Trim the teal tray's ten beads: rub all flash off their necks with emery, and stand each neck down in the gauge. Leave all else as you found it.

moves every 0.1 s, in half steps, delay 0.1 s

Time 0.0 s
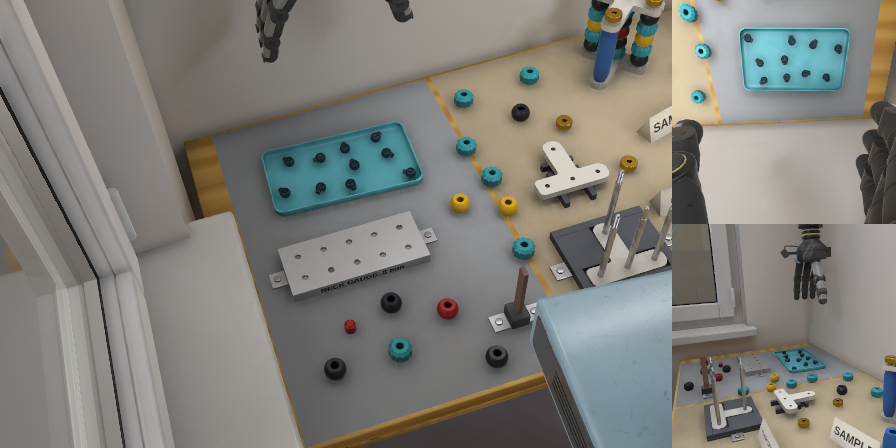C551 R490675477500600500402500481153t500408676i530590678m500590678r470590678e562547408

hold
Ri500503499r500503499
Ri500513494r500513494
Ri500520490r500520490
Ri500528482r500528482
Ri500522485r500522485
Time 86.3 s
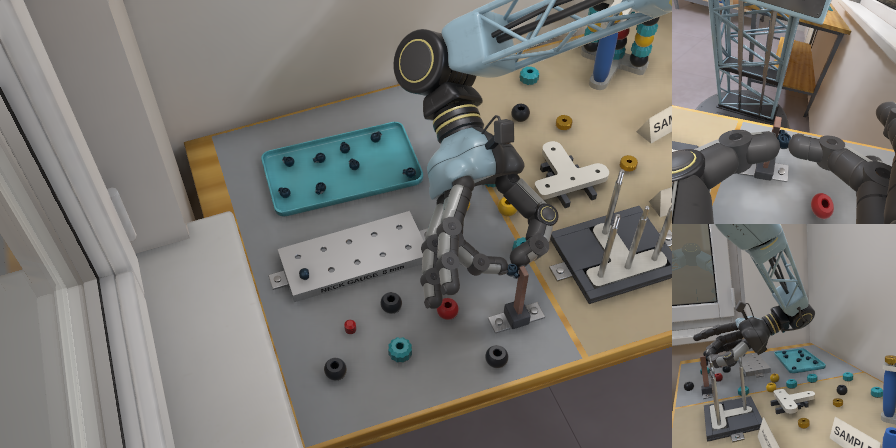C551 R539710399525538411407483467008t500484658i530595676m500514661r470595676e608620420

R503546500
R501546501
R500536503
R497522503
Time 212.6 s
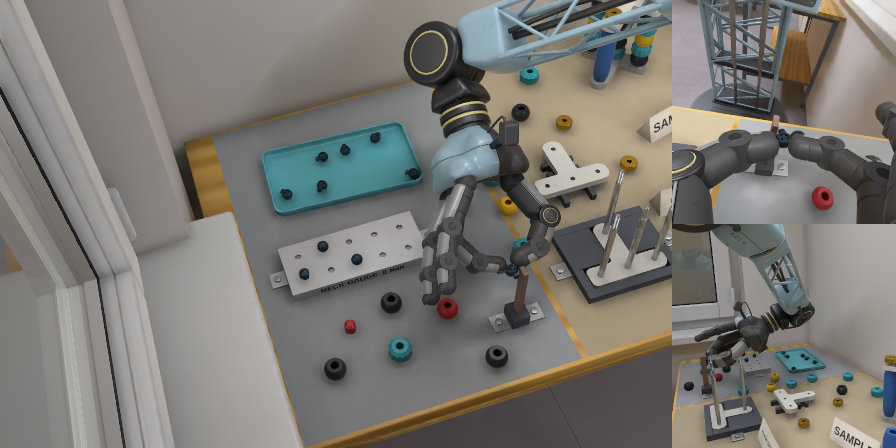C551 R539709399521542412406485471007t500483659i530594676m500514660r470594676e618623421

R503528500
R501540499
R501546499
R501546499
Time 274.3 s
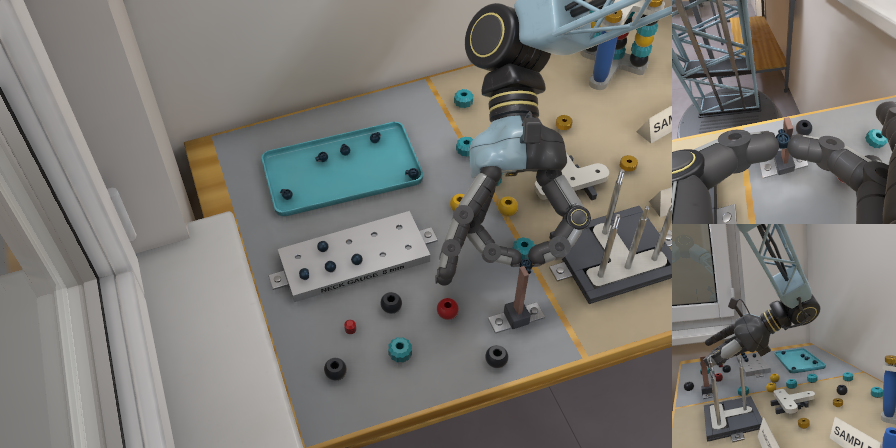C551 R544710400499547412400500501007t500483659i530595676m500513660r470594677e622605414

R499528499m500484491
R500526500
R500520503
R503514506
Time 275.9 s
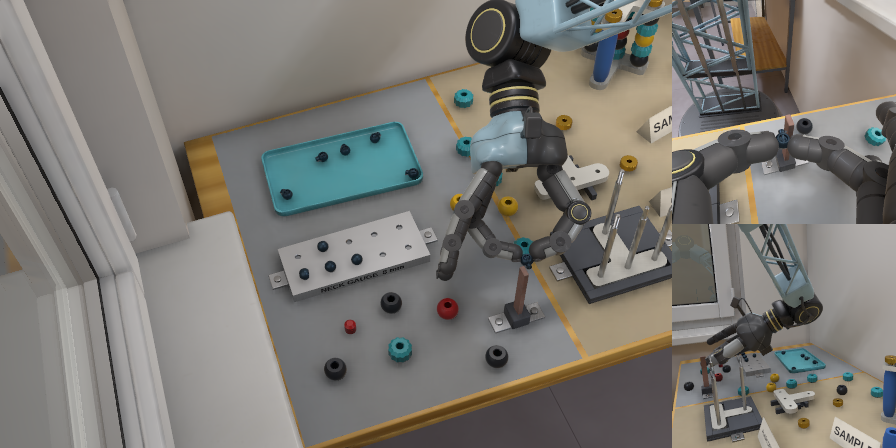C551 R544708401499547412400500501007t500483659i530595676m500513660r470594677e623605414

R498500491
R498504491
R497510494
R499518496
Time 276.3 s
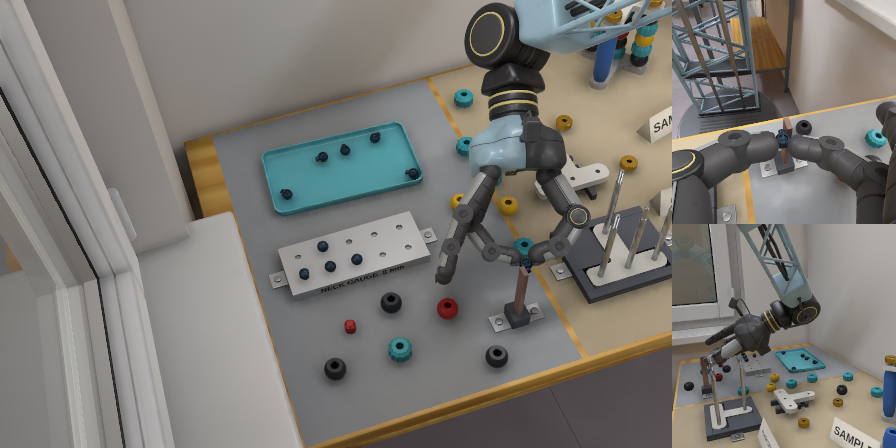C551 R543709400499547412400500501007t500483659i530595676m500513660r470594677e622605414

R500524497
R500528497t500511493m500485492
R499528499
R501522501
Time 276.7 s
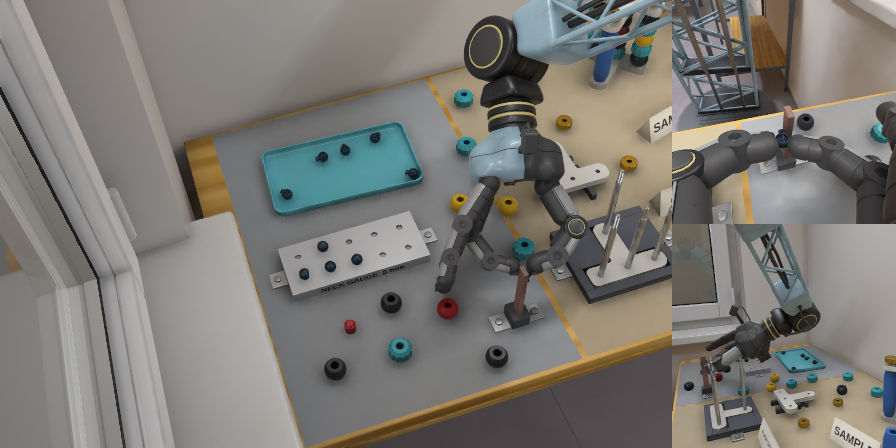C551 R543715400499547412400500501008t500483659i530595676m500513660r470594677e622609416

R501514504
R501498504
R501484501
R500472500
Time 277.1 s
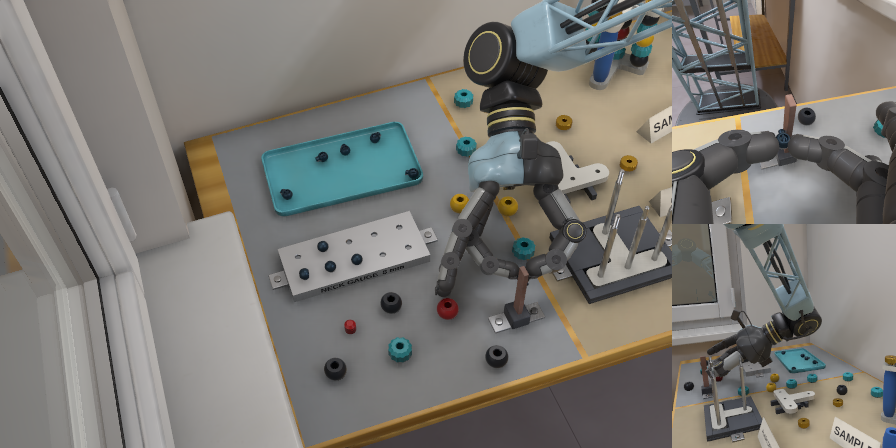C551 R544715400499547412400500501007t500483658i530595676m500514660r470594677e622609416

R500466500
R499470499
R500478497
R499492496
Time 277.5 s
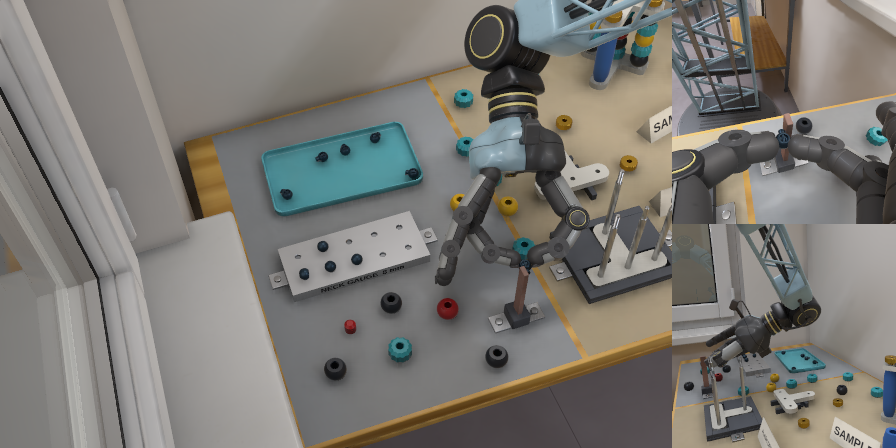C551 R543709400499547412400500501007t500483658i530595676m500514660r470594677e622605414

R497506497
R497518497
R499526499
R499528499
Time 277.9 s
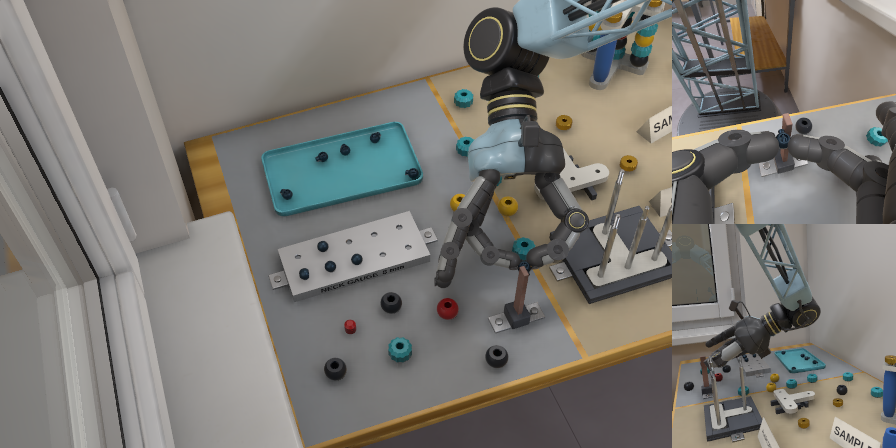C551 R543712400499547412400500501007t500483658i530595676m500514660r470594677e622607415

R499528499
R501522501
R503514503
R503500503
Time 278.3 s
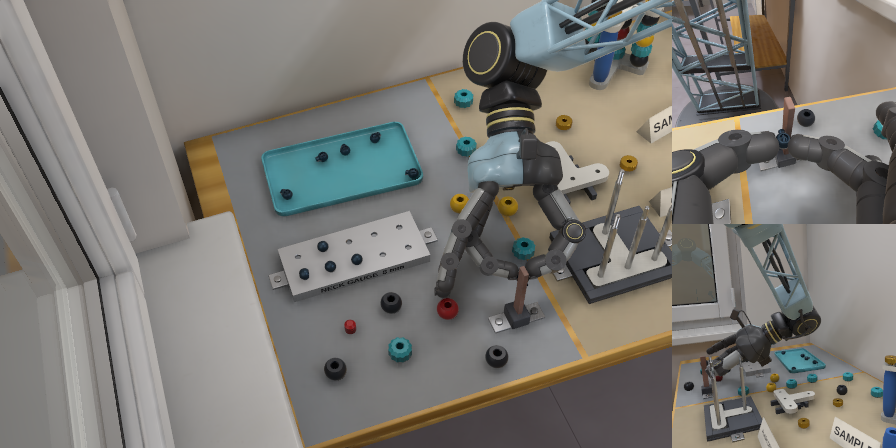C551 R543716400499547412400500501007t500483658i530595676m500514661r470594677e621610416

R501484501
R500472500
R499466499
R499470499
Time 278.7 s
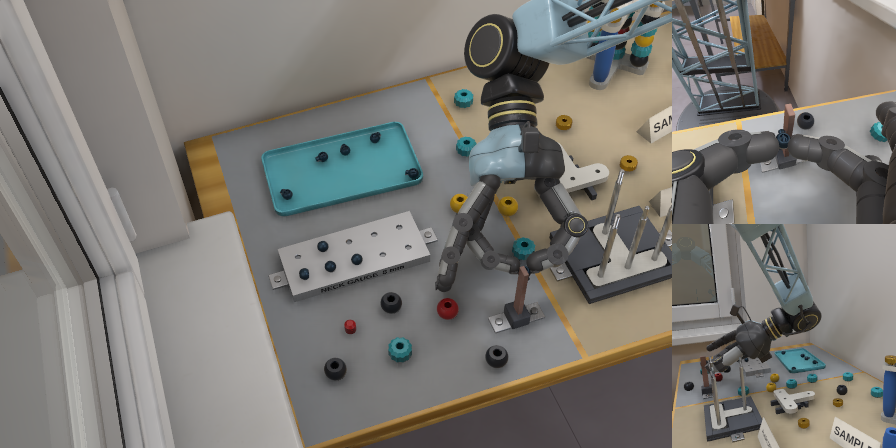C551 R543711400499547412400500501007t500483658i530595676m500514661r470594677e622606414

R499478499
R499492499
R499506496
R499518496
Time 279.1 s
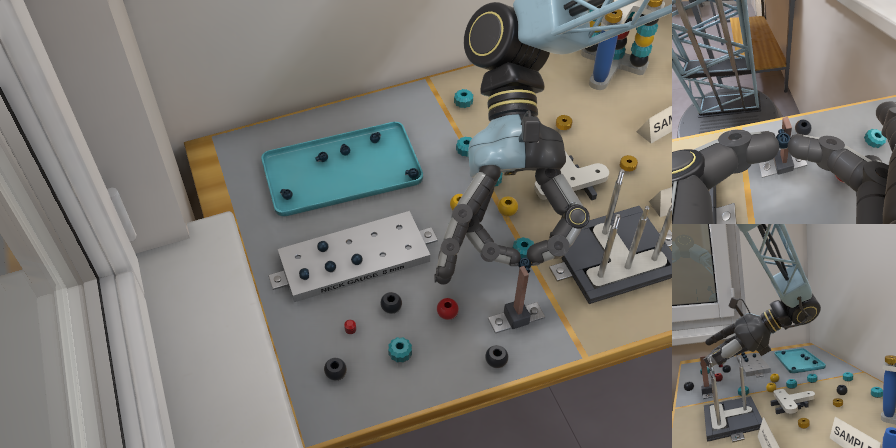C551 R543709400499547412400500501007t500483658i530595676m500514661r470594677e622604413

R499526499
R499528499
R499528499
R501522501
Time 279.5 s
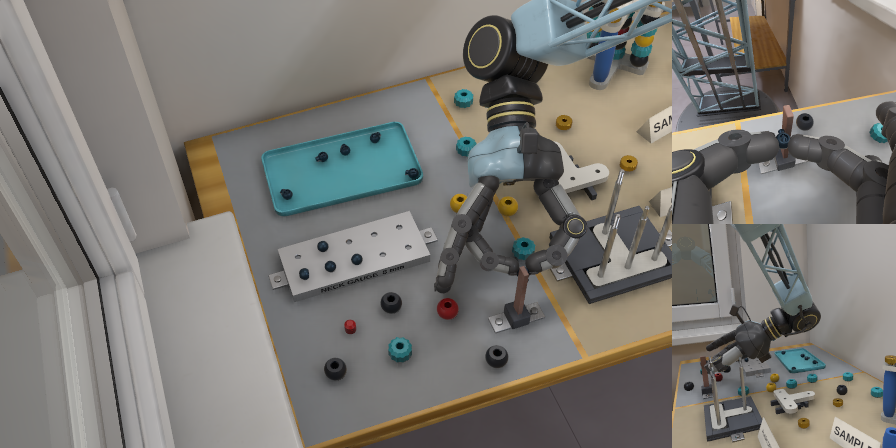C551 R543714400499547412400500501008t500483658i530595676m500514661r470594677e621608415

R503514503
R503500503
R501486501
R500472500
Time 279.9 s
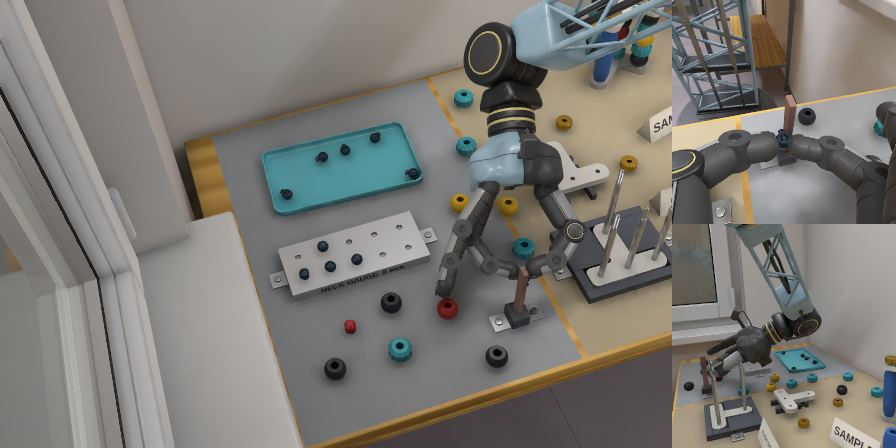C551 R544716400499547412400500501008t500483658i530595676m500514661r470594677e621609416

R500466500
R500470500
R500478503e507494496
R500488503
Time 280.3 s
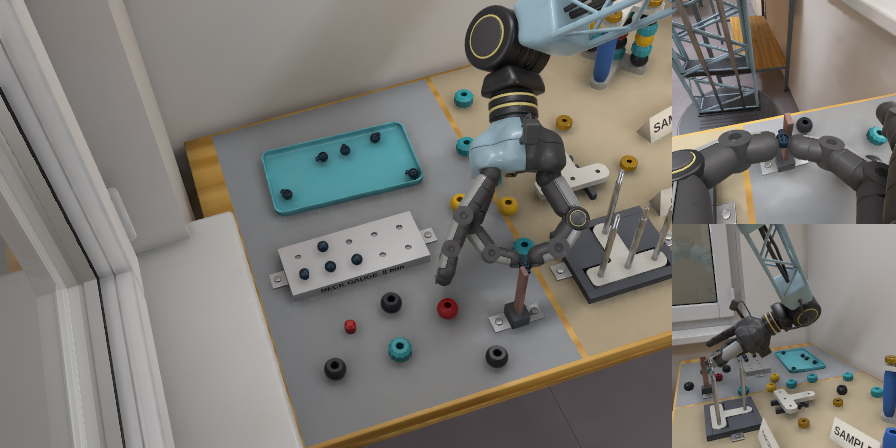C551 R543709400499548412400500501008t500483658i530595676m500514661r470594677e622605414

R501496504
R500498503
hold
hold
R499500496
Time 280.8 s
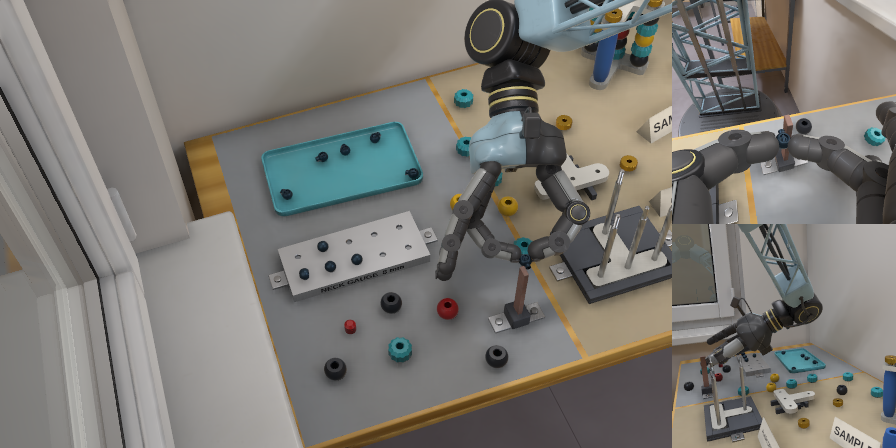C551 R544708401499547412400500501008t500483658i530595676m500514661r470594677e622605414

R499500493503500500500
R496504493
R497510494
R499518496
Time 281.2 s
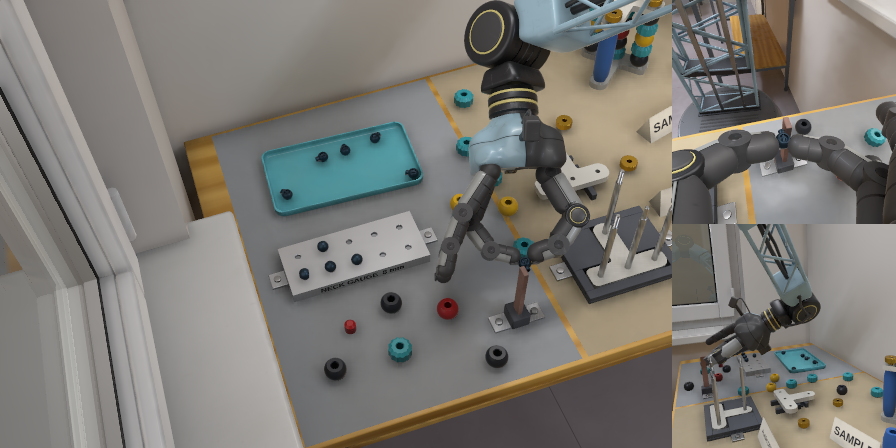C551 R543709400499548413400500501007t500483658i530595676m500514661r470594677e622605413

R499524499
R499528499
R499528499
R501522501
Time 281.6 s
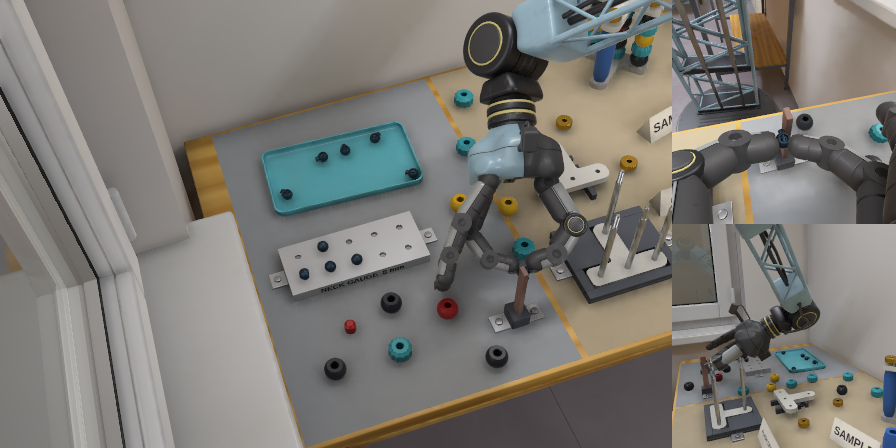C551 R543713400499548412400500501008t500483658i530595676m500514661r470594677e622607415

R503514503
R501498504
R500484503
R500472500
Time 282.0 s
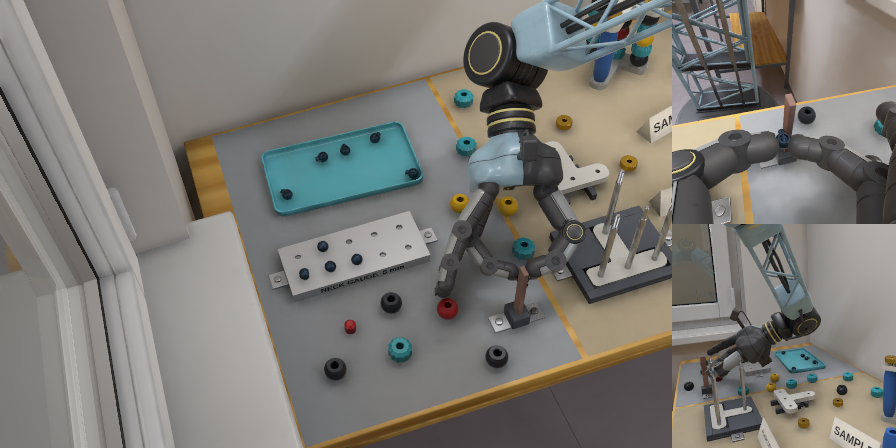C551 R543716400499548412400500501008t500483658i530595676m500514661r470594677e621609416

R501466499
R500470497
R499478499
R497492497500500500500
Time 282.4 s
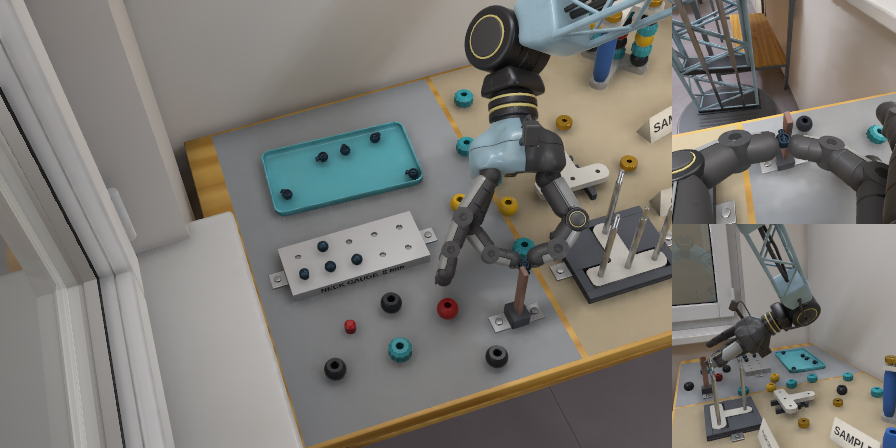C551 R543710400499549413400500501008t500483658i530595676m500514661r470594677e622605414

R499506496
R499518496
R499526499
R499528499
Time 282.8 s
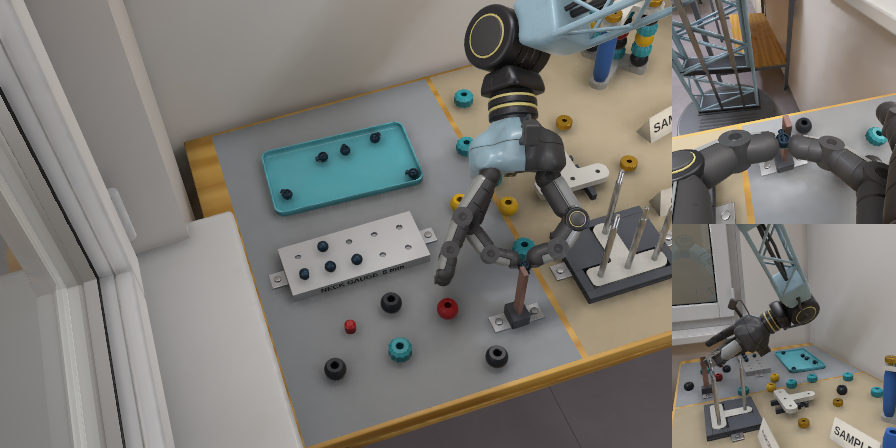C551 R543711400499549413400500501008t500483658i530595676m500514661r470594677e622606414

R499528499
R501522501
R501514504
R501500504
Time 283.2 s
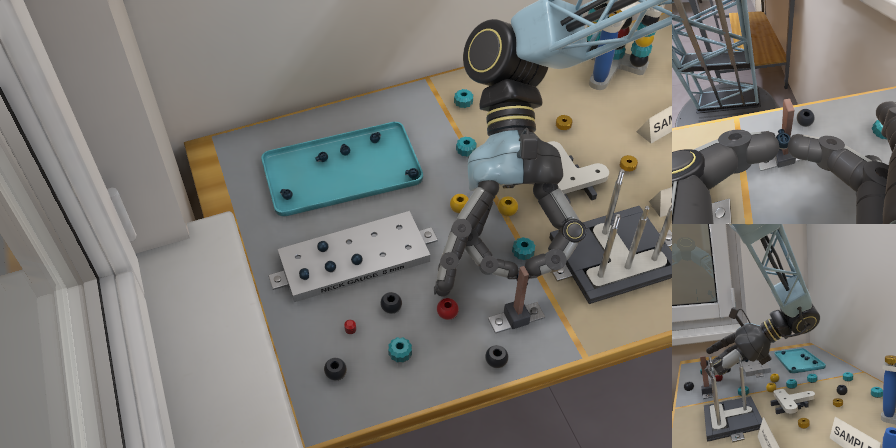C551 R543716400499548413400500501008t500483658i530595676m500514661r470594677e621609416

R501484501
R500472500
R500466500
R500470500
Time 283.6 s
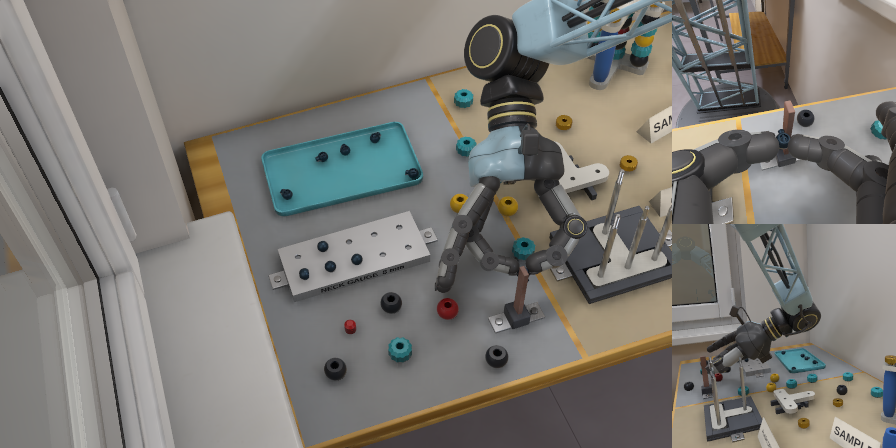C551 R543713400499549413400500501008t500483658i530595676m500514661r470594677e621607415

R501478501
R501490501
R501496504
hold
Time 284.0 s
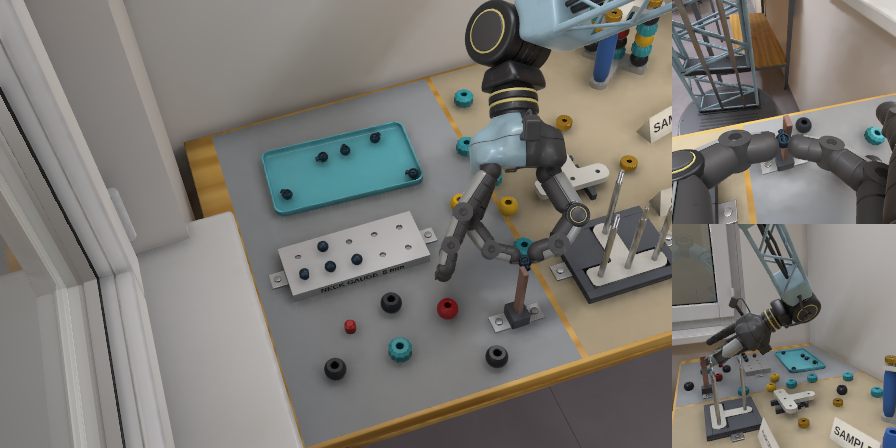C551 R543708401499549413400500501008t500483658i530595676m500514661r470594677e622603413

hold
R500498500
hold
hold
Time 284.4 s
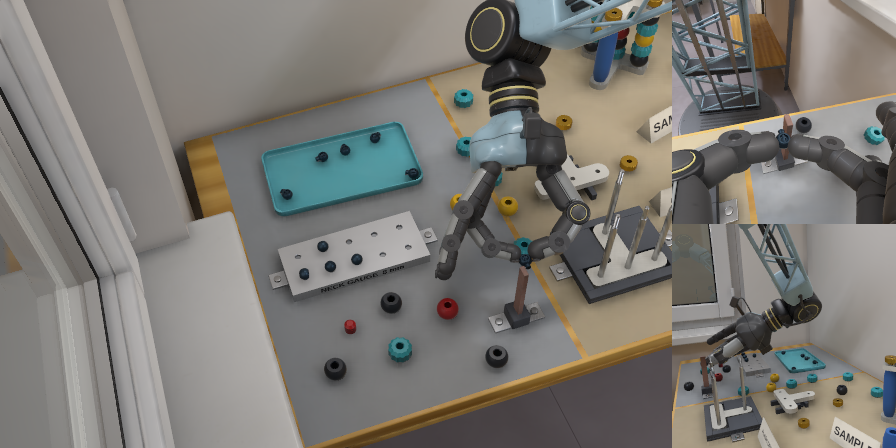C551 R544708401499549413400500501008t500483658i530595676m500514661r470594677e622604413

hold
R500502500505492512500
R501502499510484526500
R503502500511480533500
R503502500512480535500
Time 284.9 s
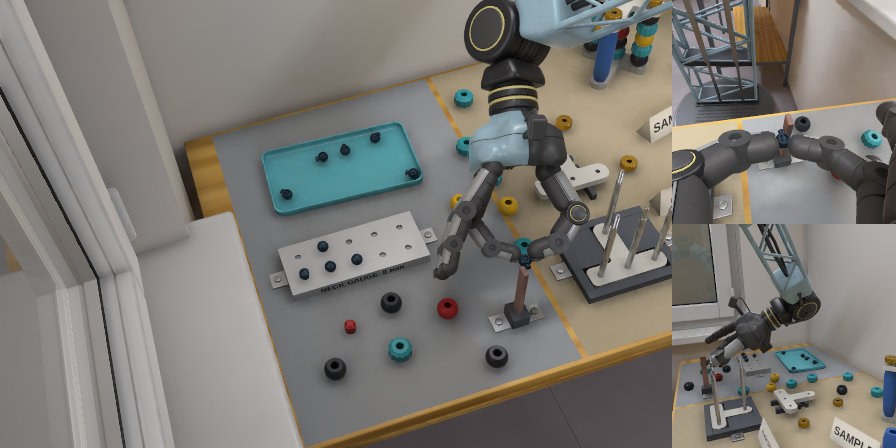C551 R544708401499551414401491495008t500483658i530595676m500514661r470594677e624603413

R503502500511480536500e540510499
R504502499509480537500
R506504500507482537500
R503502500504484537500
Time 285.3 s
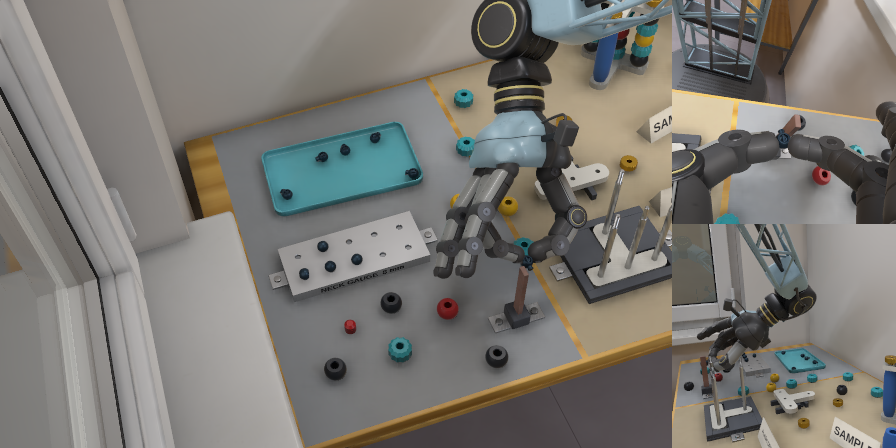C551 R544709401497558418408466479008t500483658i530595676m500514661r470594677e631605413

R503502500500486533500
R503504500500488527500
R501502501501494516500
hold
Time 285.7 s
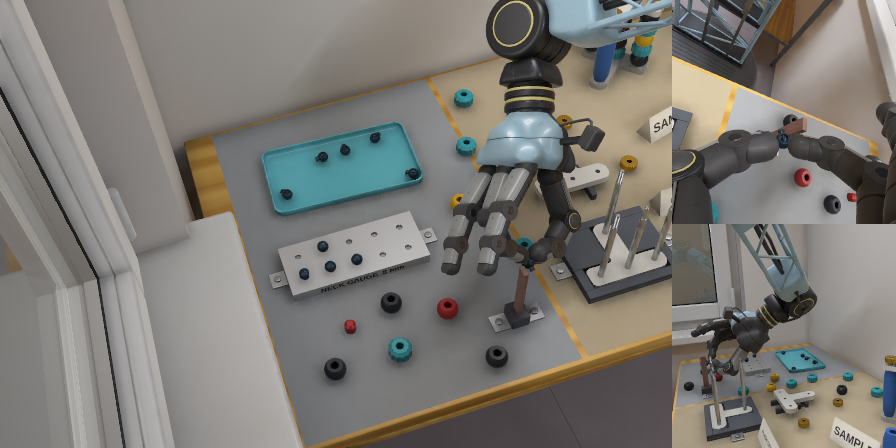C551 R545710401492558419423445468008t500483658i530595676m500514661r470594677e640611413

hold
hold
R498496507
R495490515500498500500t500509494m500486492
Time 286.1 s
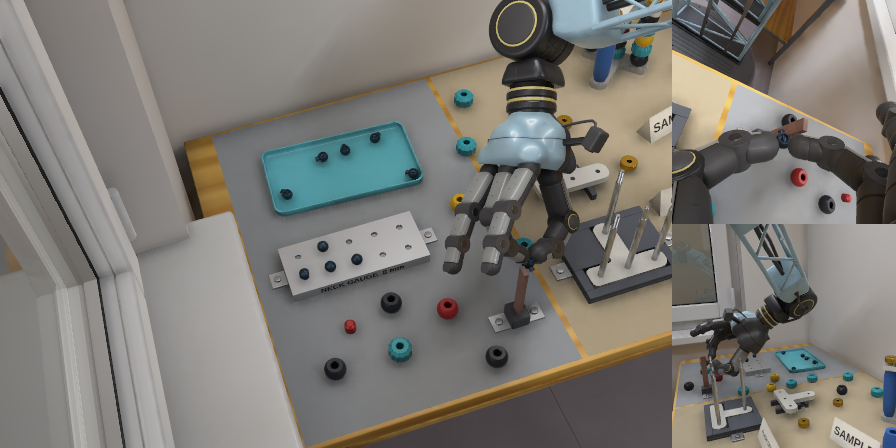C551 R545710402491558419423444468008t500483658i530595676m500514661r470594677e640611413

R486482523501494499500m500487493
R476478533509490498500t500509495
R455486540520476495500
R437498549530462494500t500508495
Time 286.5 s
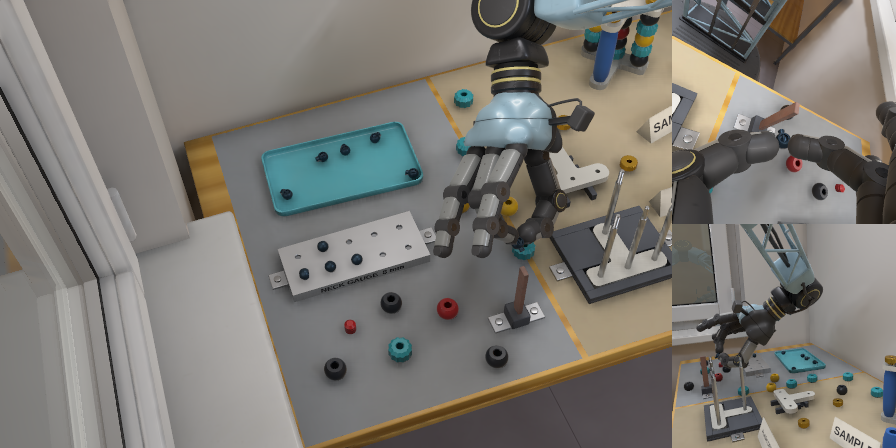C551 R541706408497561421425446462008t500483658i530595676m500514661r470594677e635610414

R422506554537454496500
R421508555541450501500m500488494
R421508553541446506500
R417510551540446512500e410488490
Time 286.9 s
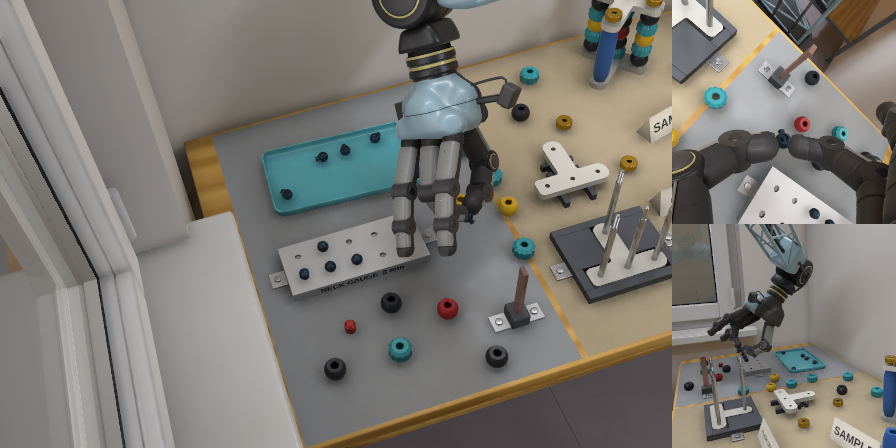C551 R524708421523581447448464423007t500483658i530595676m500514661r470594677e605606415

R411514542539448519500e431490489
R406518531534450526500e448492490
R396522513528456531500e461502495
R391528499520464534500
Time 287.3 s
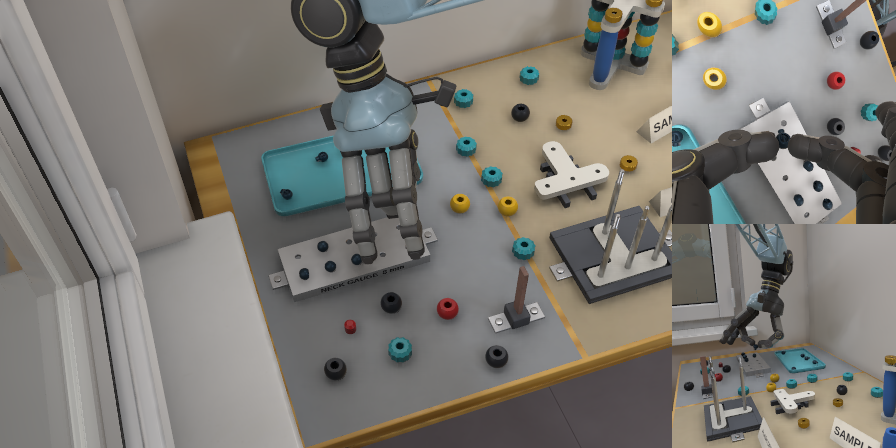C551 R504712429522595476484479404007t500483658i530595676m500514661r470594677e592606413

R395532485511472533500
R395534473505478533500
R402532470501484531500
R412530471500486527500e481542512
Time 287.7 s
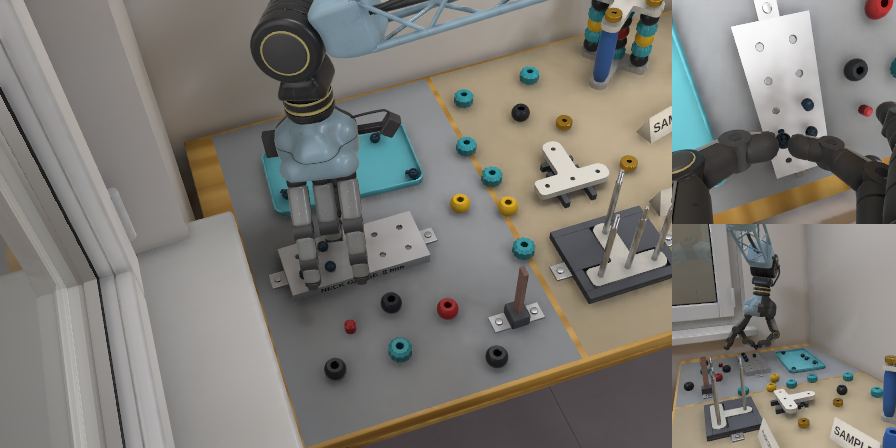C551 R484718425506598483503482402007t500483658i530595676m500514661r470594677e587610414

R439530480499490520500
R468530488
R488518495500498506500
hold
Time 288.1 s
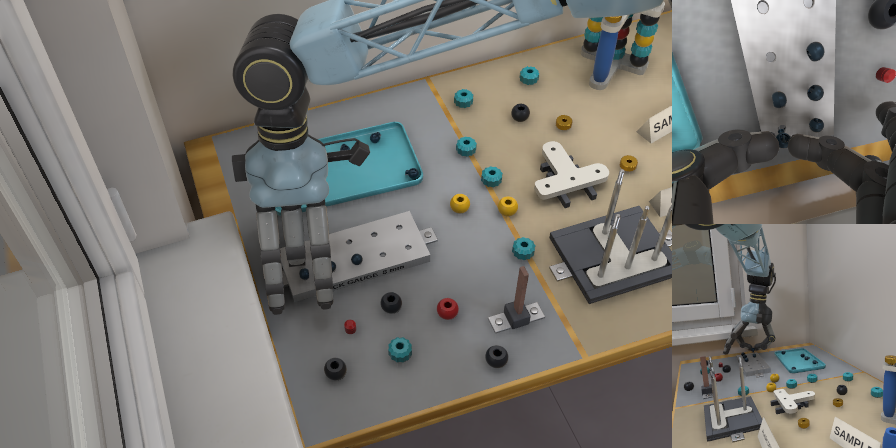C551 R472724422497598482511482402007t500483658i530595676m500514661r470594677e583618416

hold
hold
hold
R499504499
R500510497
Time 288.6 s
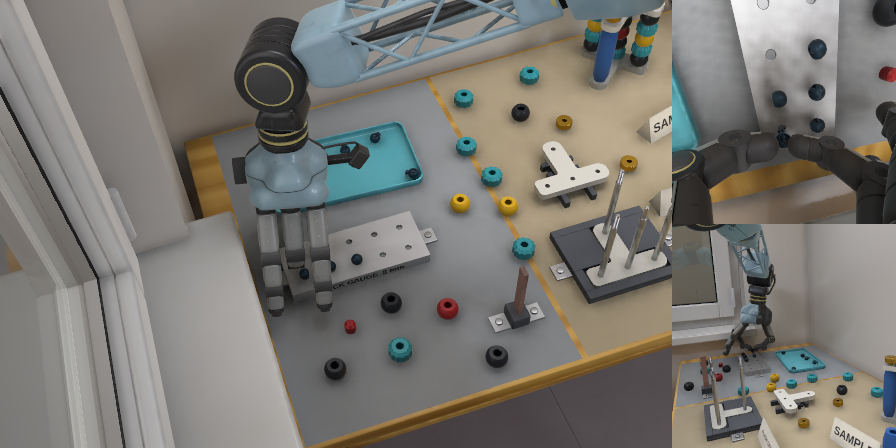C551 R472724422496598482511483402007t500483658i530595676m500514661r470594677e583618416

R500510497500502506500
R501506499499502514500
R504502502498502518500
R504500502496504520500
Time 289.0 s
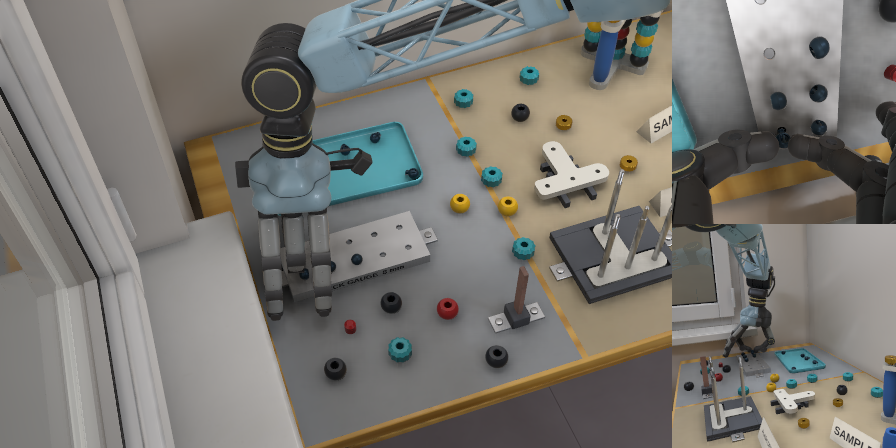C551 R472726421490598482511483402008t500483658i530595676m500514661r470594677e588619417

R504500499498504521500
R506502500498504521500
R506502500498504521500
R504502502496504522500
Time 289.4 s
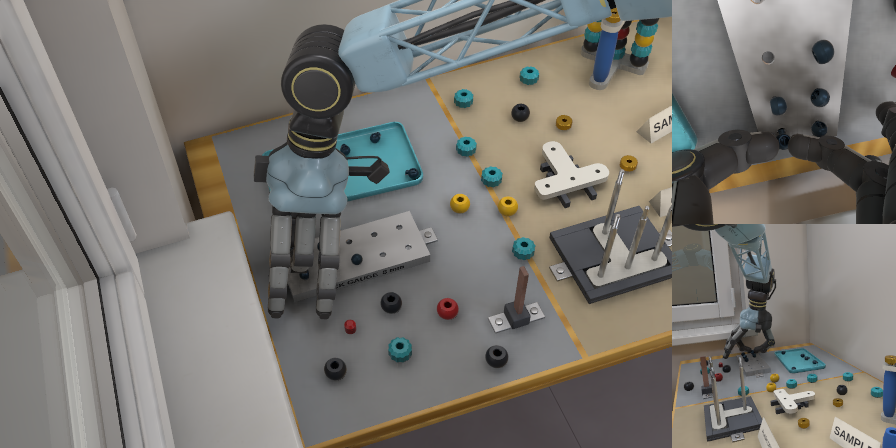C551 R473726421475595481511483402007t500483658i530595676m500514661r470594677e599621420

R506502500496504522500e557530513
R507502502498504521500
R504502502498502513500
hold
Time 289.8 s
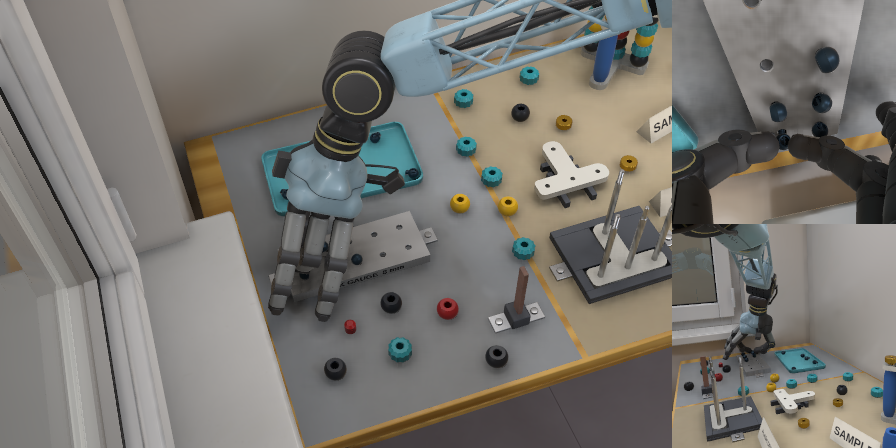C551 R473726421460589480511483402008t500483658i530595676m500514661r470594677e609625421

hold
hold
hold
Rt500507496m500487492
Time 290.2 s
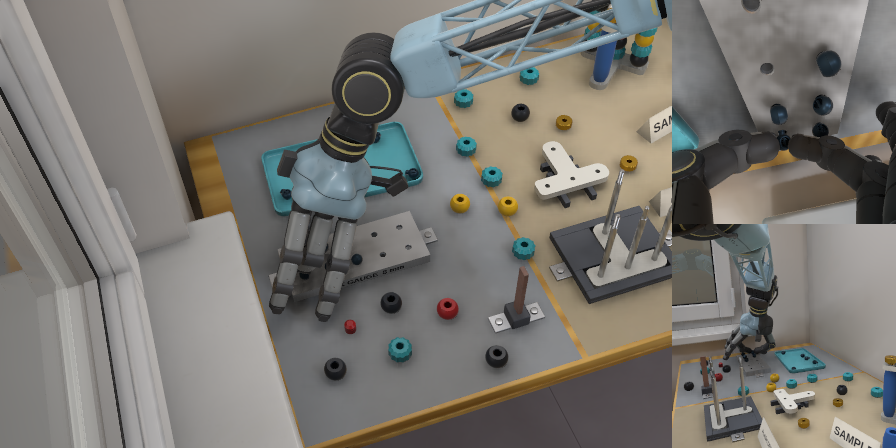C551 R473726422460589479511482402007t500484658i530595676m500514661r470594677e609626422

hold
R499494499
R496488498
hold
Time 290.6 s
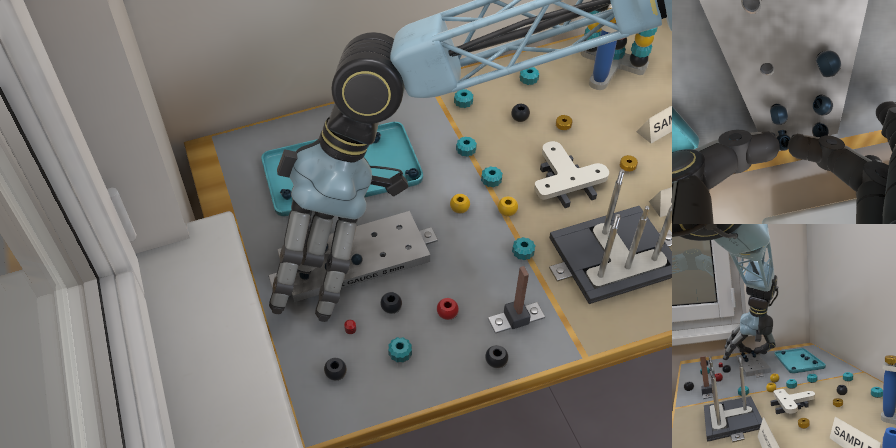C551 R473726422460589479511482402007t500483658i530595676m500514661r470594677e609625421

hold
hold
R511482503502502496500
R526466508502506490500
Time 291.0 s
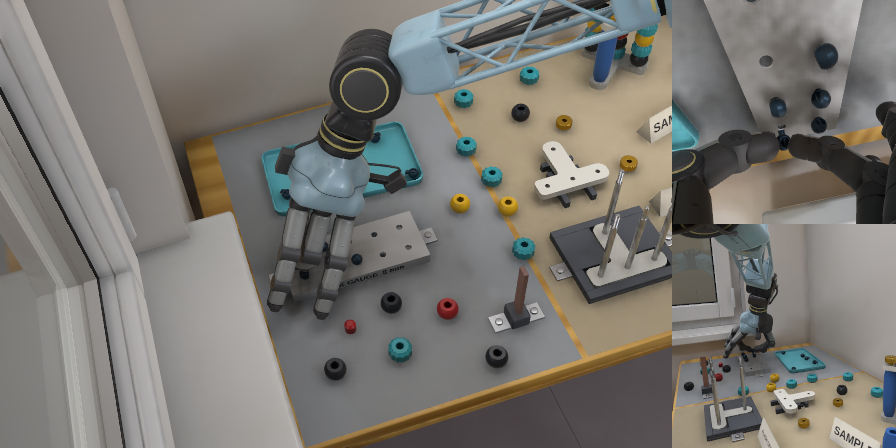C551 R473725421460589480511482402007t500483658i530595676m500514661r470594677e609623421

R552452515501512480500
R572454524500516470500e510428475
R589470530499520463500e504440478
R597496533495522459500e497456481
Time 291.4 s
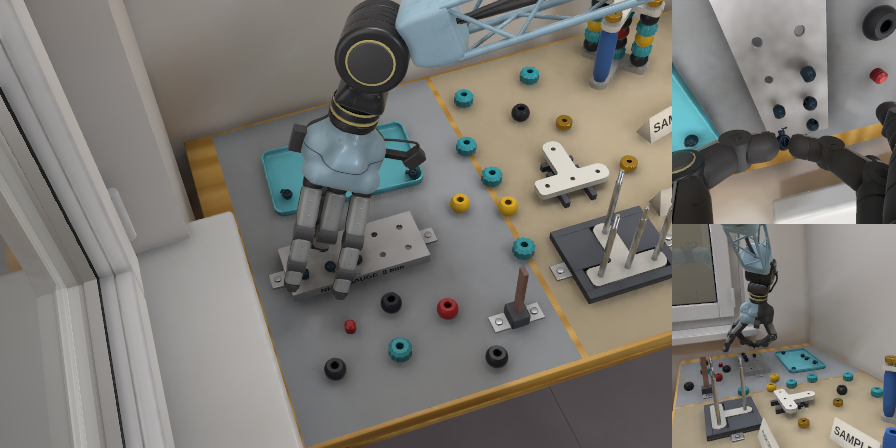C551 R485715425473595484499483402007t500483658i530595676m500514661r470594677e611610416

R590524532492520461500
R577540525490518468500
R553542517493512477500
R531534510495506486500
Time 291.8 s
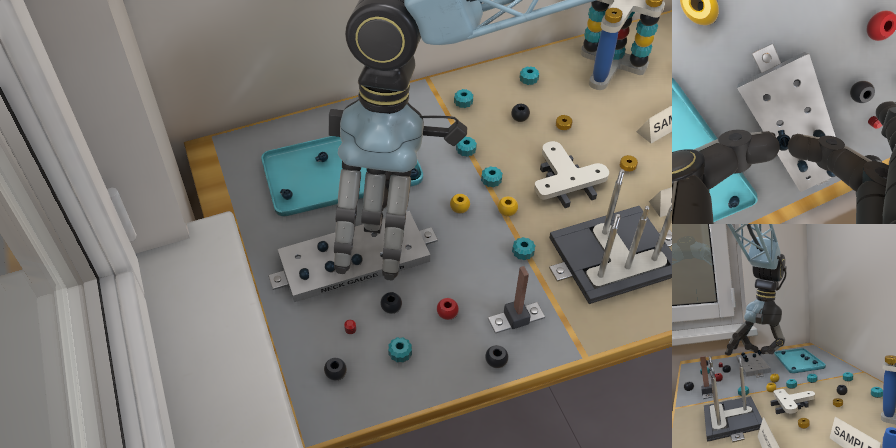C551 R504721431494598480480479404007t500483658i530595676m500514661r470594677e610608415

R511518503
hold
hold
hold
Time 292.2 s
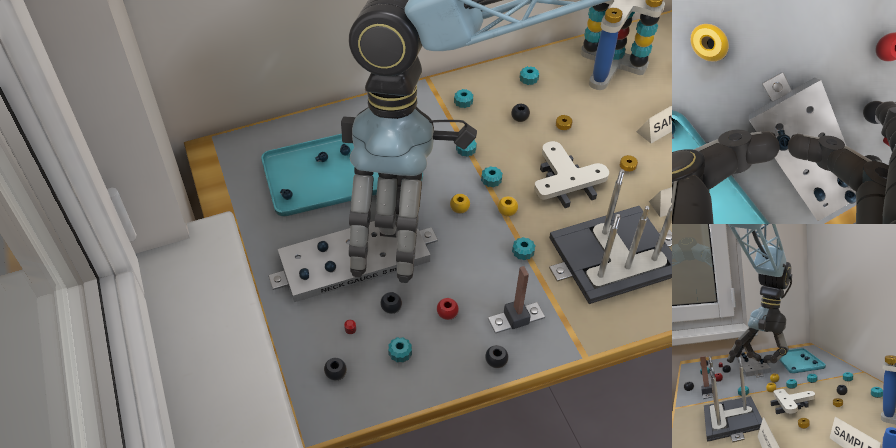C551 R506724432498598479478479405007t500483658i530595676m500514661r470594677e609609416

R500510500500502500500
R500518500500504500500t500506497m500488493
R500514500500504500500m500489493
hold
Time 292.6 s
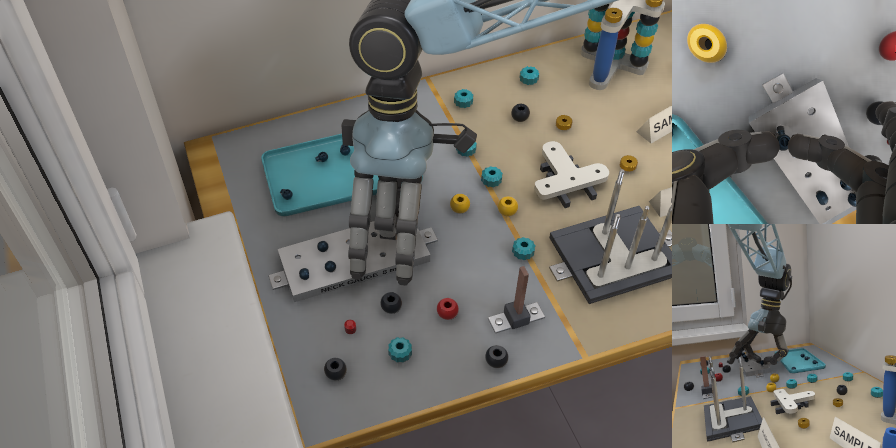C551 R506726432498598479476479405007t500483658i530595676m500514661r470594677e608610416

Rt500505497m500490494
hold
Rt500504498m500493496
Rt500501499m500497499
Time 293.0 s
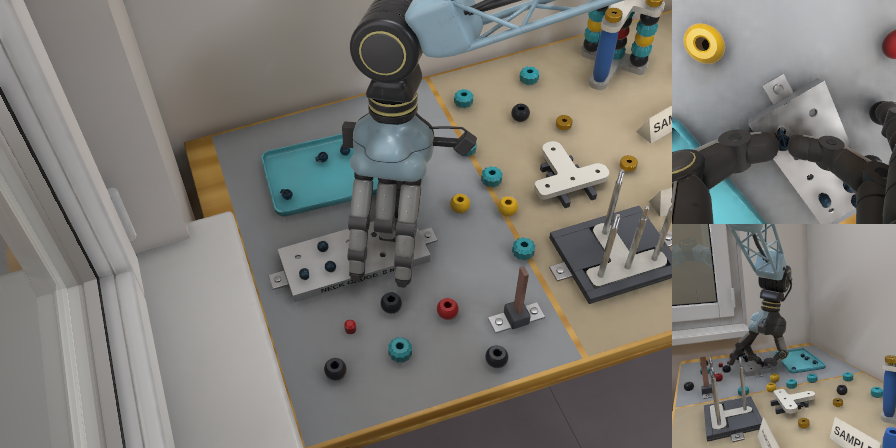C551 R506726432498598479475479405007t500483658i530595676m500513661r470594677e608610416

Rt500499500m500501500
hold
Rt500499500m500502500
Rt500498500
